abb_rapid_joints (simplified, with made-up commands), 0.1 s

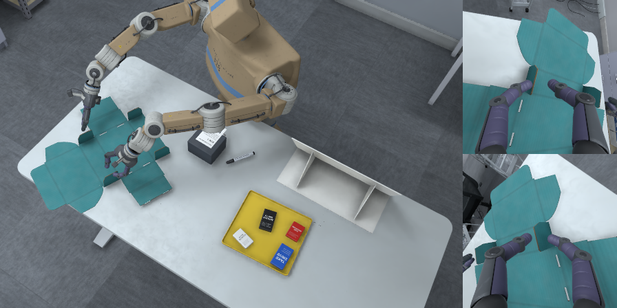R joints 111 1 -128 36 -38 27 -100, 701 -131 98, 52 27 -81, -27 -85 -45, 26, tips 0 -21 147, 0 21 146. L joints 107 -2 -114 27 -50 20 -112, 696 113 97, 53 -26 -81, 28 -85 46, 25, tips 0 21 146, 0 -20 147. Torso joints 313. Base. Camera 850 1020 1602, -33 -41 -85, -83 55 5
T_ROB_R: MoveAbsJ [110.7,0.9,-127.8,35.9,-38.5,26.8,-99.9], v10, fine, tool0;
T_ROB_R: g_MoveTo 25.5;
T_ROB_R: Set_thumb [0.0,-21.4,146.5];
T_ROB_R: Set_index [0.0,20.7,146.4];
T_ROB_L: MoveAbsJ [107.0,-2.3,-113.5,27.3,-50.1,20.3,-112.4], v10, fine, tool0;
T_ROB_L: g_MoveTo 25.2;
T_ROB_L: Set_thumb [0.0,21.3,146.3];
T_ROB_L: Set_index [0.0,-20.5,147.2];
Set_torso [312.8];
Set_base [0.0,0.0,0.0];

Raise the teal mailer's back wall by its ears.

T_ROB_R: MoveAbsJ [112.8,1.0,-130.1,40.4,-37.9,25.2,-104.6], v200, fine, tool0;
T_ROB_R: g_MoveTo 25.4;
T_ROB_R: Set_thumb [0.0,-21.3,146.5];
T_ROB_R: Set_index [0.0,20.4,146.3];
T_ROB_L: MoveAbsJ [108.2,-1.9,-113.1,30.7,-51.9,17.5,-118.7], v150, fine, tool0;
T_ROB_L: g_MoveTo 25.1;
T_ROB_L: Set_index [0.0,-20.3,147.2];
Set_base [0.1,0.0,0.0];
